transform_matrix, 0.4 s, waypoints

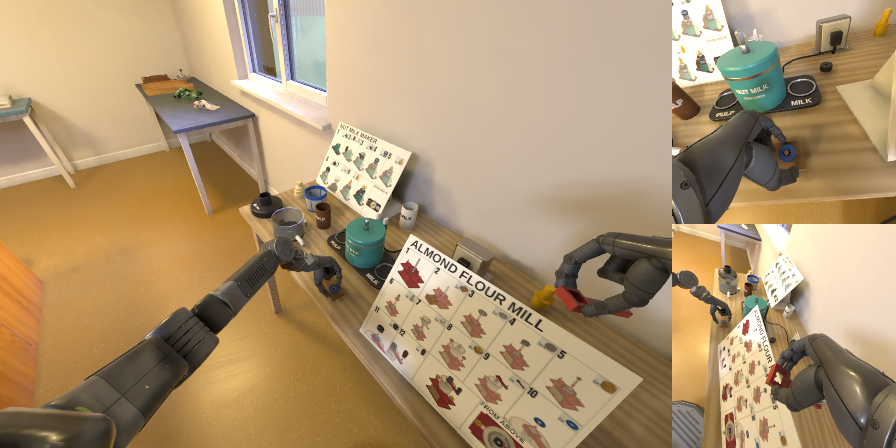R 390 -253 373, -7 25 -96, 96 27 0, 28, tips 15 26 124, 24 68 125, 7 69 125, -10 43 56, -22 41 51. L 588 157 25, -17 -39 -91, -91 41 0, 26, tips 15 -18 124, 15 -75 125, 6 -43 74, -10 -40 66, -21 -39 60. Base. Camera 80 19 693, 75 19 -63, 24 -97 0
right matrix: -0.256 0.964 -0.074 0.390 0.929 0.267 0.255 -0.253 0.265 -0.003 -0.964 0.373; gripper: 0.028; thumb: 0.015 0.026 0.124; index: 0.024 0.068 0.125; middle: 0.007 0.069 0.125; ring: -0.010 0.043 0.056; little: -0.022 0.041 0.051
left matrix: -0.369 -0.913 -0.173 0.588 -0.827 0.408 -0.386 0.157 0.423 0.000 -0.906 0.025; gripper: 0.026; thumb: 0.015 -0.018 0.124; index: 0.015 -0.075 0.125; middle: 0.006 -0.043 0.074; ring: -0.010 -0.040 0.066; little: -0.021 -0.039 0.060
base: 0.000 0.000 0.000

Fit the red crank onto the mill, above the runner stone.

right matrix: -0.249 0.966 -0.071 0.390 0.934 0.258 0.248 -0.252 0.258 -0.004 -0.966 0.373; gripper: 0.013; thumb: 0.020 0.065 0.107; index: 0.021 0.048 0.119; middle: 0.005 0.049 0.117; little: -0.021 0.041 0.052
left matrix: -0.370 -0.913 -0.172 0.589 -0.828 0.408 -0.385 0.156 0.421 0.000 -0.907 0.023; gripper: 0.021; thumb: 0.015 -0.024 0.124; index: 0.015 -0.071 0.125; middle: 0.006 -0.044 0.073; little: -0.021 -0.039 0.059
